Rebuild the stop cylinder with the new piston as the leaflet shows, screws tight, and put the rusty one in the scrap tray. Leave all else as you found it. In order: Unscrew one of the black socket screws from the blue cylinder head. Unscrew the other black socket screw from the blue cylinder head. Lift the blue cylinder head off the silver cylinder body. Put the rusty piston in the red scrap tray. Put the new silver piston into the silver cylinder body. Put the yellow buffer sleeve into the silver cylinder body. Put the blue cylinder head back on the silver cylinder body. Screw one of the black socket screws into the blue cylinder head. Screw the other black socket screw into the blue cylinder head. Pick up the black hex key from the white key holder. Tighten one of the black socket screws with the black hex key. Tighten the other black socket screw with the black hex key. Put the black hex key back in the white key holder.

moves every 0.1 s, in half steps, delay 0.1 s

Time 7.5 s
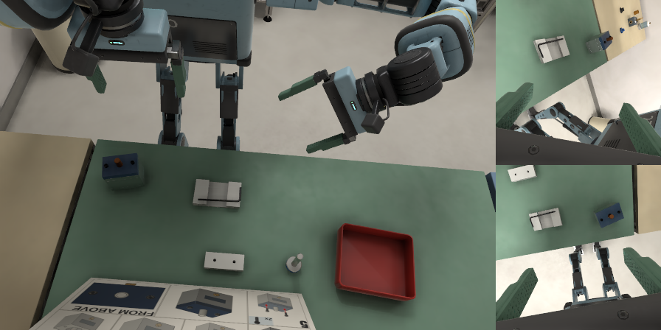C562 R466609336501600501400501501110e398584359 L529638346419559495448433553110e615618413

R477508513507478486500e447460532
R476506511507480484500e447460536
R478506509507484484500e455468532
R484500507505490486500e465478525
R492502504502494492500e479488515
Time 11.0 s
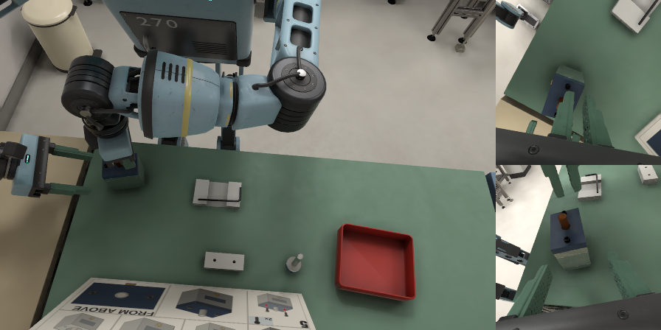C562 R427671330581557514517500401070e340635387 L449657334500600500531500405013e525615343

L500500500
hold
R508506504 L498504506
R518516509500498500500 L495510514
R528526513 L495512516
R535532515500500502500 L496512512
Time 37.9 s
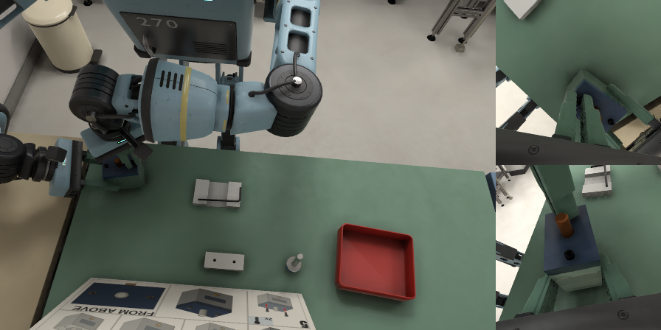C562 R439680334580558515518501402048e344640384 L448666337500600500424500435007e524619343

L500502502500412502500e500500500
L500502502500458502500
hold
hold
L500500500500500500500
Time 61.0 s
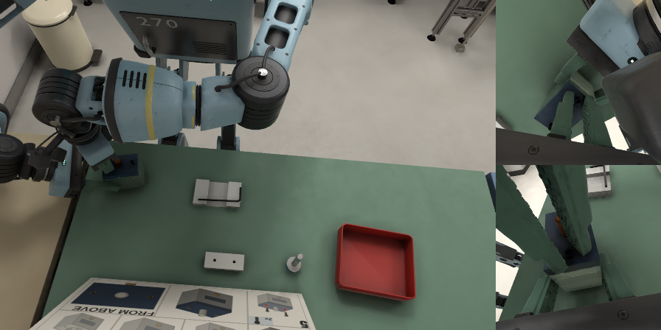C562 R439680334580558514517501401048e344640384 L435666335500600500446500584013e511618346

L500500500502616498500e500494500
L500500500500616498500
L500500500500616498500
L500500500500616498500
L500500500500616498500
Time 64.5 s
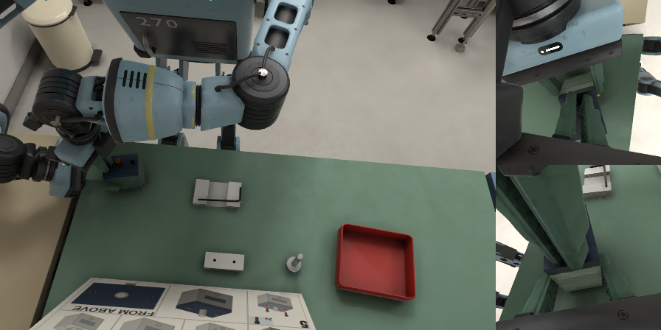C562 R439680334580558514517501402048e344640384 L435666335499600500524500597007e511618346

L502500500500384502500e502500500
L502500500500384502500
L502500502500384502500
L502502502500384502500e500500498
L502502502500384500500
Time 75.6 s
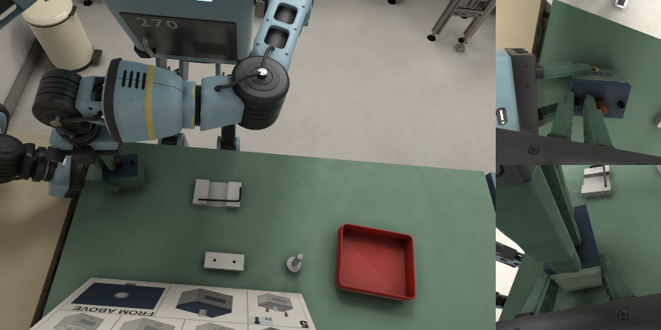C562 R439680334581558514517501401048e343640384 L435666335500600500600500491013e511617345

L500500500500614498500
L500500500502616498500e500496500
L500500500502610498500
L500500500500568500500
L500500500500522500493
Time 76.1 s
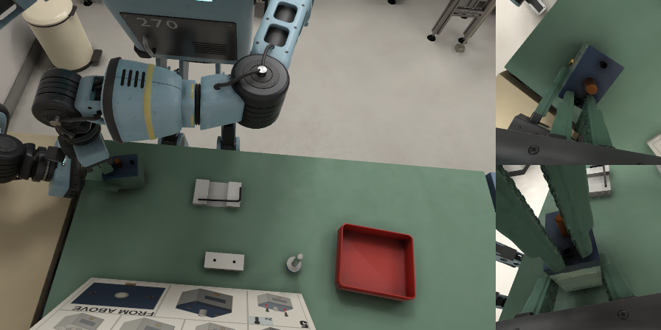C562 R439680334581558514517501401048e343640384 L435666335500600500538500408013e511617345

hold
hold
hold
L500500500500492500500
L500500500500450502500
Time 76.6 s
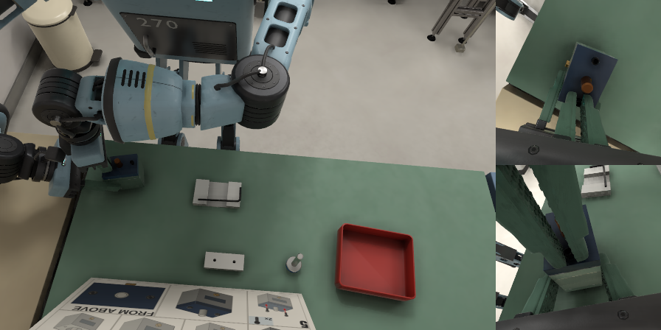C562 R439680334581558514517501401048e343640384 L435666335500600500529500404008e511617345

L500500500500406502500e500498500
L500500500498388502500
L500500500498384502500
L500500500498384502500e500500500
L502500500498384502500
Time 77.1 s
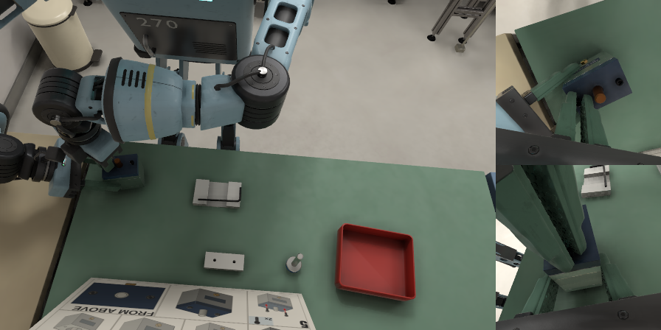C562 R439680334580558514517501401048e344640384 L435666335500600500589500455008e511618345

L502500500498384502500
L502500498500382502500e500498500
L502500498500384502500
L502500498498384502500
L502500500498384500500e500500502
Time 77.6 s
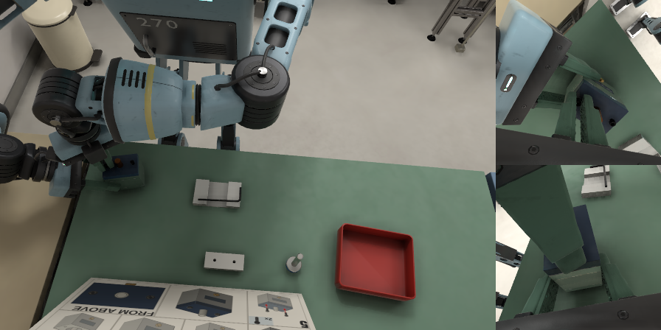C562 R439680334580558514517501401048e344640384 L435666335500600500579500561008e511618345

L502500500500382500500
L502500500500384502500e500498500
L502500500498384502500
L502500500498384500500
L502500500500384502500e500500500
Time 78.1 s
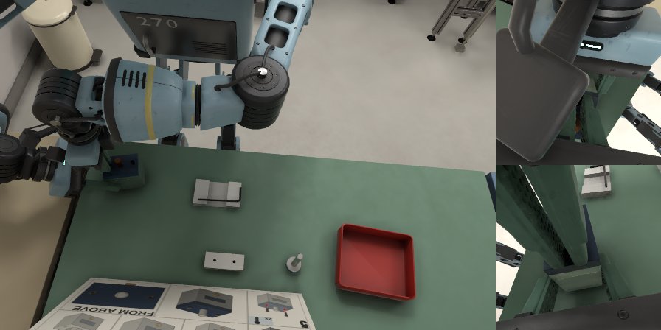C562 R439680334581558514517501401048e344640384 L435666335500600500480500598008e511618346

L502500502500384502500
L502500502500384502500
L502502502500384502500e500502498
L500500502498386502500
L500500502498384500500
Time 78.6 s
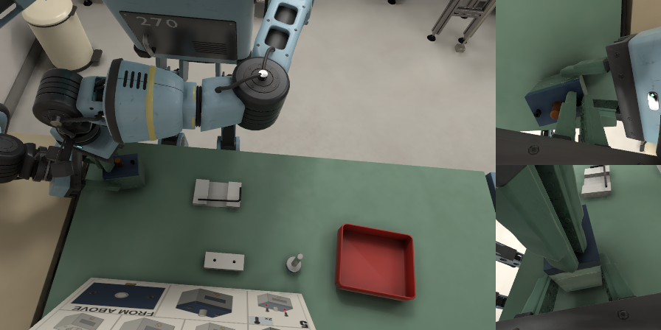C562 R439680334581558514517501401048e344640384 L435666335500600500403500525008e511618346

L500500502500384502500e500500500
L500500502500384502500
L500500502500384502500
L500500502498384502500e500502500
L500500502498392502505
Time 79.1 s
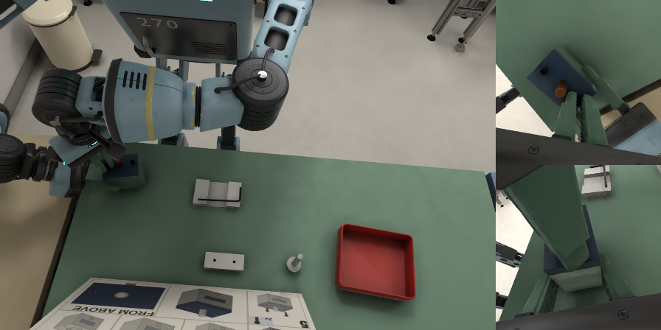C562 R439680334581558514517500401048e343640384 L435666335500600500435500424008e511619346

L498500502500434502500
hold
L500500498500496500500
hold
hold
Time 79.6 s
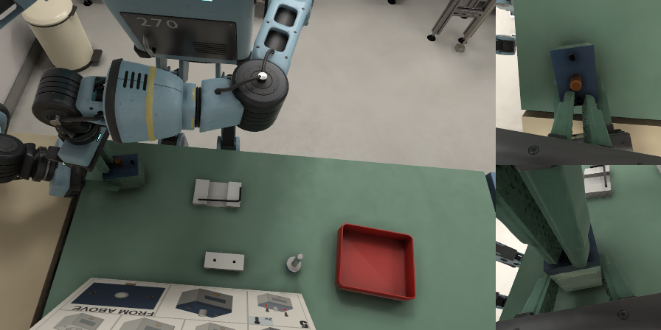C562 R439680334581558514517501401048e344640384 L435666335500600500481500402013e511620346

L500482500
L500464500500506500500
L502462500500536500500
L506470500500568498500e504478500
L508484500500588498500e508484498
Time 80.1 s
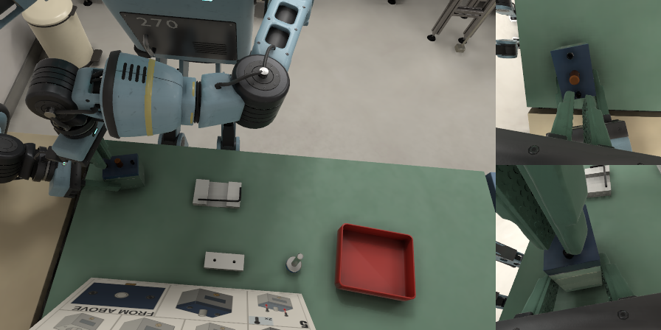C562 R439680334581558514517501401048e344640384 L435660335500600500470500405013e511617346

L508494502502598498540e508494498
L508500502502602498540e508500498
L508500500502604498540e508500498
L508502500502604498527e508502498
L508500502500604498500e510502498
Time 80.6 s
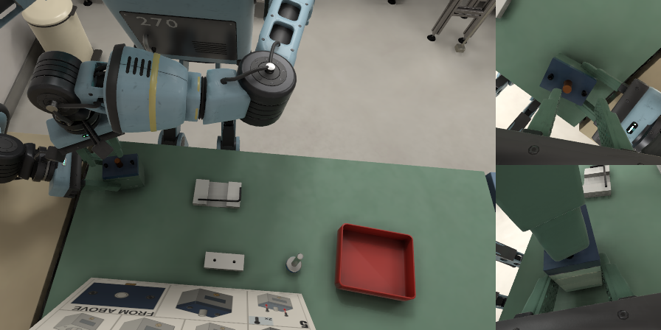C562 R439680334580558514517501401048e344640384 L437658336500600500406500466051e513615345

L508498502500602498500e510500498
L510502502502602498500e508500496
L508502500502604498500
L508500500500604498500
L508506500500600498500
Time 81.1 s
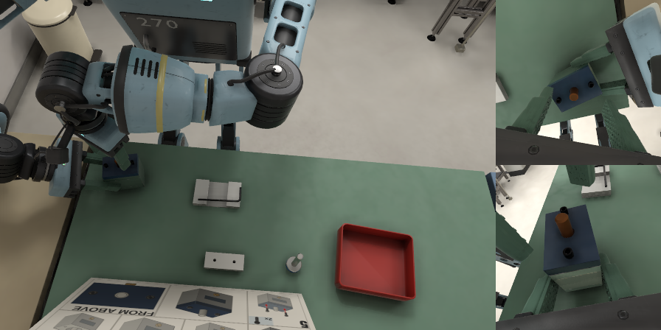C562 R439680334580558514517501401048e344640384 L440658336500600500421500561063e516615344

L508518500502594498500
L504534502502566498500
L502544502500534498500
L500542500498518500500e504514500
L500530500500512500500
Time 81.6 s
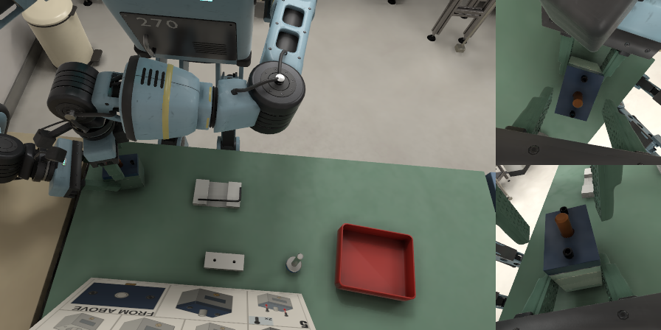C562 R439680334581558514517501401048e344640384 L441665336500600500479500598063e517620344

L500516500
hold
hold
L500500498500498500500
L500498498500496500460
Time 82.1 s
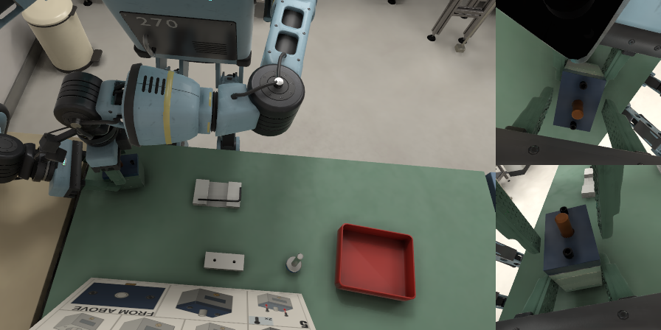C562 R439680334580558514517501401048e344640384 L441669336500600500484500599063e518621344

L500498498500496500460
L500500500500498500460
hold
L500500500500500500460
L500500500500500500460
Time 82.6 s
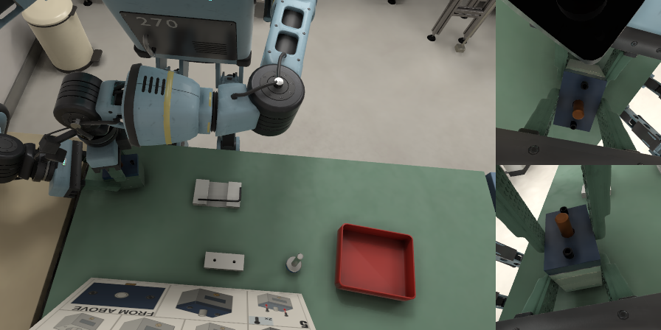C562 R439680334580558514517501401048e344640384 L441669336500600500482500598048e518621344

L500500500500500500490
L500500500500500500490
L500500500500500500490
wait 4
L500498500
L500492500
L500488500
L500488500
L500490500
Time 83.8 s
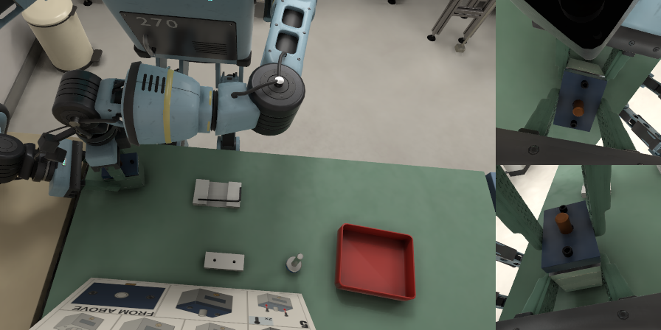C562 R439680334580558514517501401048e344640384 L441667336500600500482500598048e518620344

L500494500
hold
hold
L500480502
L502460502
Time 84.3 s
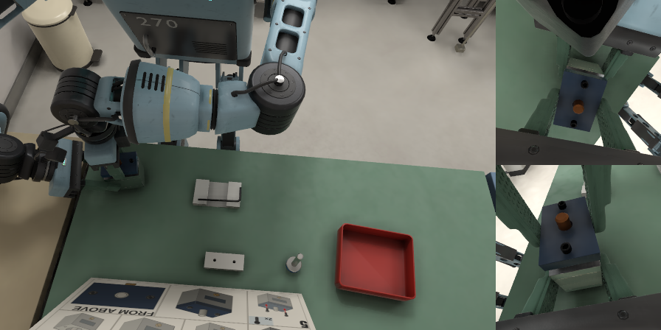C562 R439680334580558514517501401048e344640384 L441666336500600500482500598048e518620344

L508444504
L522440509
L545462516
L569490521e572484493
L579508525e584476497
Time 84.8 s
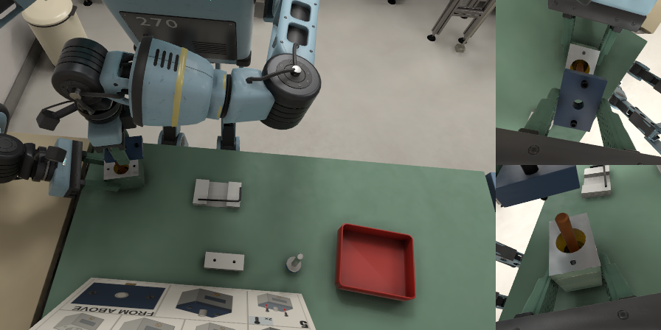C562 R439680334581558514517501401048e344640384 L449654339500600499482501598048e522614343

L575514525e580490501
L565532523
L553554518
L534568511500502500500
L516576505
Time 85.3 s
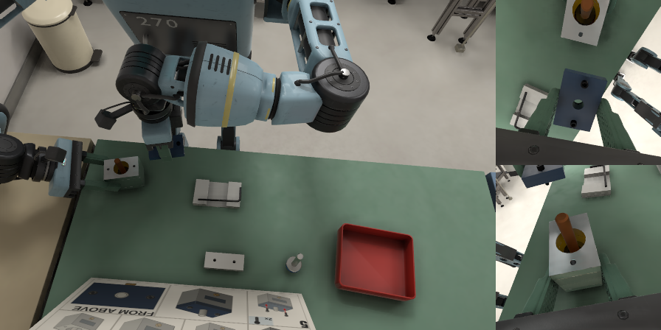C562 R439680334580558514517501401048e344640384 L467663344500600499482501598048e542615344

L504574502
L500566500
L500548500
L500528500
L500516500
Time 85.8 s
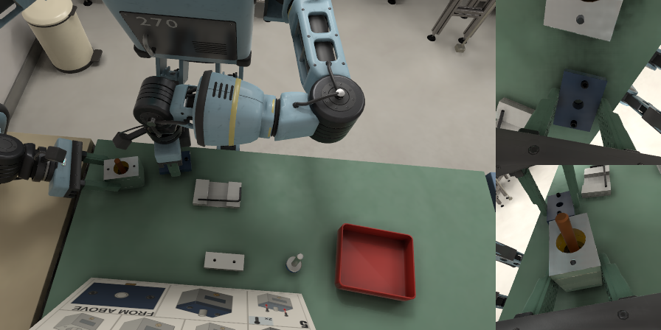C562 R439680334580558514517501401048e344640384 L468680345500600500483500599048e545626344

L500512500
hold
L500502500
hold
hold
L500500500500500500514
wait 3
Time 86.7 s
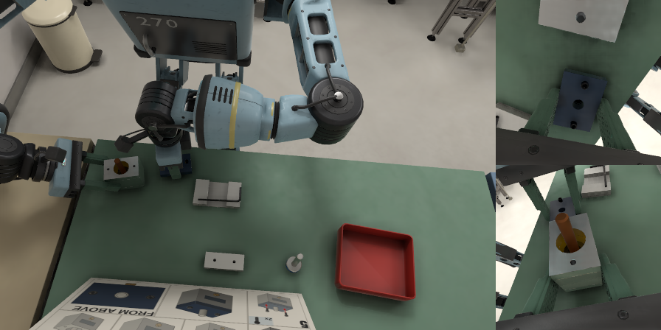C562 R439680334580558514517501401048e344640384 L468683345500600499483500599048e545628344

hold
hold
hold
hold
L500490500
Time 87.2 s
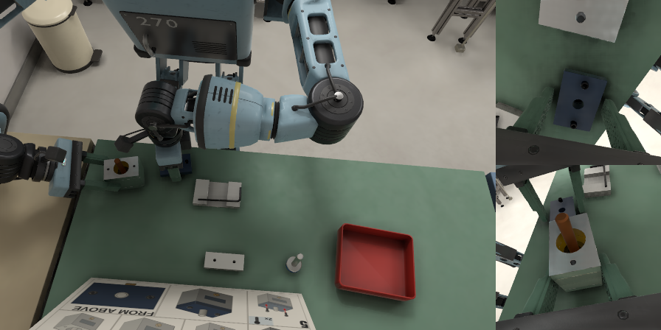C562 R439680334580558514517501401048e344640384 L468683345500600500483500599062e545628344

L500472500e502478496
L500448500e500464496
L500424500
L490410498
L476414493
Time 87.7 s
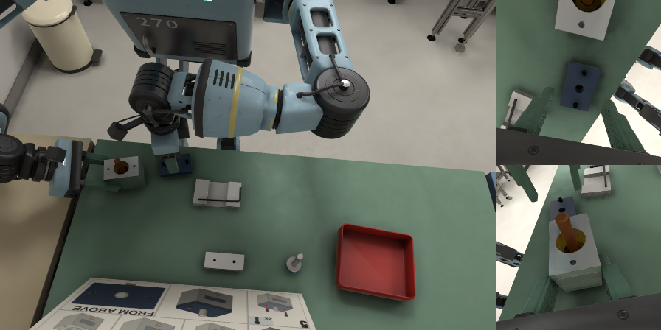C562 R439680334580558514517501401048e344640384 L468669345500600499483501599062e545621344

L453434484
L425466477
L411490471500500500470
L411498471e412488505
L429510475
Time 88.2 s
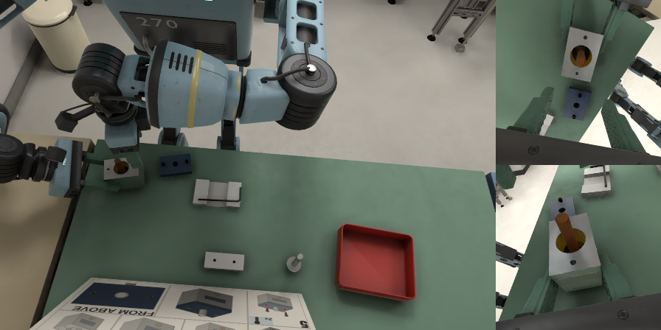C562 R439680334581558514517501401048e344640384 L450657339500600500483500599055e528613343

L459528484
L482536493
L494536498
L500524498
hold
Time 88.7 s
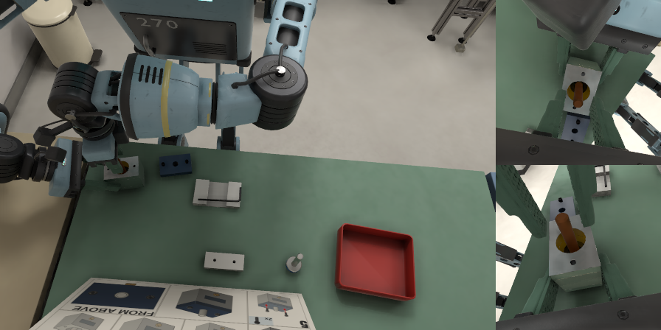C562 R439680334581558514517501401048e343640384 L441664336500600500483500599032e518615344

L500502500
hold
hold
hold
L500500500500500498468
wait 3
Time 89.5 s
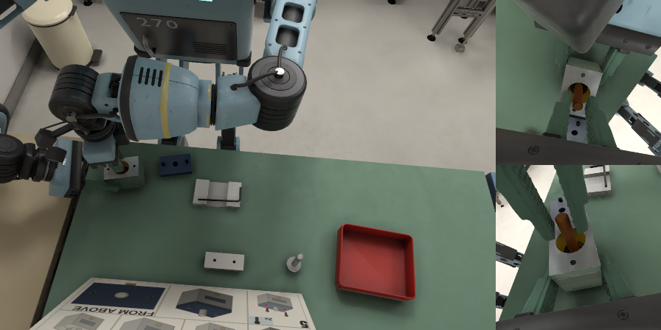C562 R439680334581558514517501401048e344640384 L441665336501600500483500599012e518616344

hold
hold
L500478500
L500454500
L500426500
L506410498e502446506
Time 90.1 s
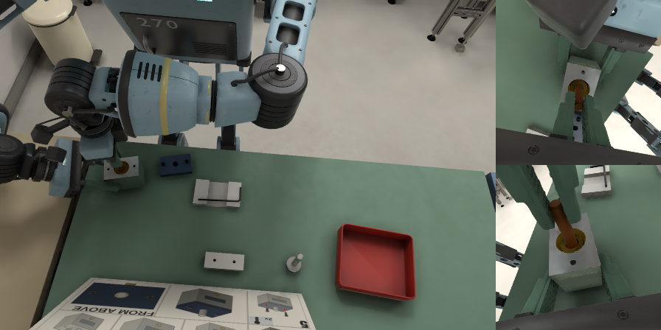C562 R439680334580558514517501401048e343640384 L441660336500600500483500599011e517614344

L541418488
L579442475e574462497
L605474468502500500500e600470498
L615490464e608486502
L615500464e606506506
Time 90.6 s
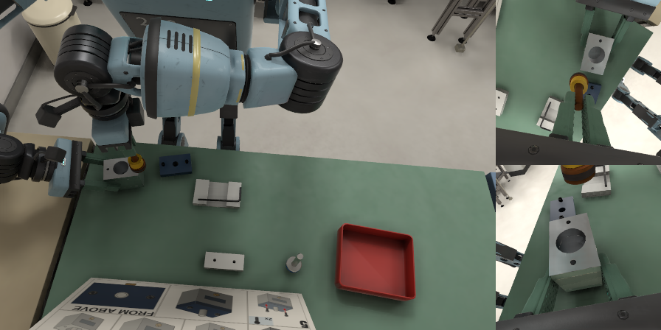C562 R439680334580558514517501401048e344640384 L457643332500600500483500599011e531602344

L615502464e602512512
L617502465e595512518
L620500463e595508526
L617502465502500500500
L617500465
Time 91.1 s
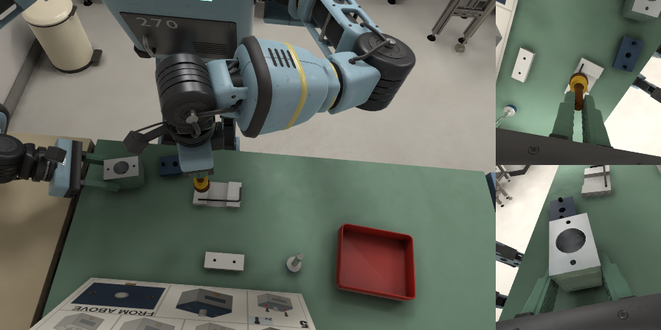C562 R439680334580558514517501402048e344640384 L489643321500600500483500599011e559605349

L618502463
L618502463
L617502465e559502536
L619500465500498498500
L617500465
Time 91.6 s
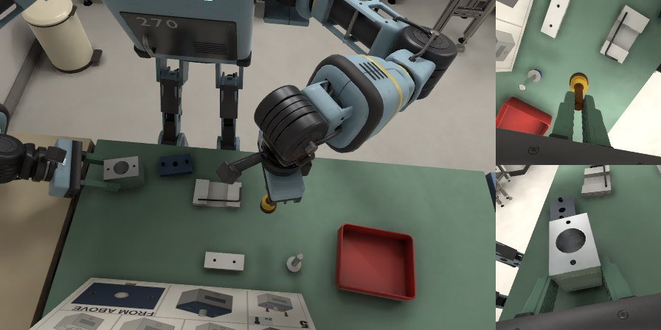C562 R439680334580558514517501402048e344640384 L522644311500600500483500599011e580608358

L617502465
L617502465
L617500465e523496521
L615500466500500498500
L611504466
